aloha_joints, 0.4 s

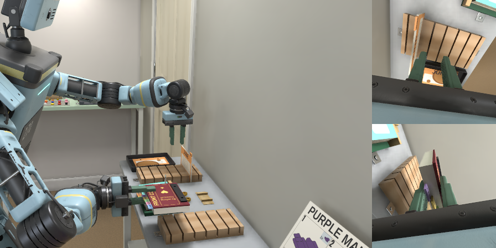R joints 61 37 -94 117 -53 -78 10, 469 -100 114, 99 15 -1, 1 0 100, 23. L joints 87 34 -56 77 64 -104 135, 586 270 161, 1 2 -100, -98 -19 -1, 29. Torso joints 454. Base. Camera 411 -1245 665, 13 95 -27, 99 -12 4
[1.513, 0.586, -0.979, 1.346, 1.125, -1.814, 2.359, 0.26, 1.064, 0.647, -1.649, 2.050, -0.928, -1.365, 0.171, 0.21, 0.454, 0.000, 0.000, 0.000]

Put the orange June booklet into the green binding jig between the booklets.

[1.607, 0.388, -1.010, 1.009, 1.071, -1.755, 2.219, 0.26, 1.064, 0.646, -1.650, 2.049, -0.934, -1.366, 0.169, 0.00, 0.454, 0.000, 0.000, 0.000]
